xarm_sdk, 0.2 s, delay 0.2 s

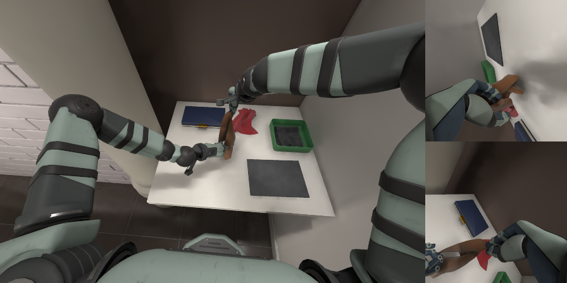R 557 -32 269, 0 0 -100, 97 24 0, 0, tips 12 34 105, 20 40 105, 5 41 105, -8 36 47. L 517 20 83, 77 -1 -64, 2 100 0, 26, tips 13 -20 105, 20 -58 105, 6 -58 105, -8 -33 55. Base. Head 5 54. Camera 128 7 671, 58 5 -81, 8 -100 0
right.set_servo_cartesian([557.4, -32.2, 269.2, -179.8, 0.1, 104.0])
right.set_gripper_position(0)
right.move_thumb(11.9, 33.5, 104.7)
right.move_index(19.7, 40.0, 104.9)
right.move_middle(5.4, 40.9, 105.4)
right.move_ring(-8.4, 36.0, 46.7)
left.set_servo_cartesian([516.5, 20.2, 82.7, 179.9, 50.3, 179.0])
left.set_gripper_position(270)
left.move_thumb(12.7, -20.2, 104.8)
left.move_index(19.6, -58.5, 105.0)
left.move_middle(5.6, -58.3, 105.0)
left.move_ring(-8.4, -33.4, 55.2)
base.move(0.0, 0.0, 0.0)
head.move(4.6, 54.4)

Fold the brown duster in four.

right.set_servo_cartesian([557.5, -32.1, 269.3, -179.8, 0.1, 103.9])
right.move_thumb(16.8, 66.0, 87.0)
right.move_index(14.6, 24.4, 97.3)
right.move_middle(3.5, 25.9, 95.6)
right.move_ring(-8.4, 36.1, 46.6)
left.set_servo_cartesian([520.0, 20.8, 79.2, 180.0, 50.3, 179.0])
left.set_gripper_position(272)
left.move_thumb(12.6, -20.2, 104.9)
left.move_index(19.6, -58.5, 104.9)
left.move_middle(5.6, -58.4, 105.0)
left.move_ring(-8.5, -33.8, 54.8)
base.move(0.0, 0.2, 0.0)
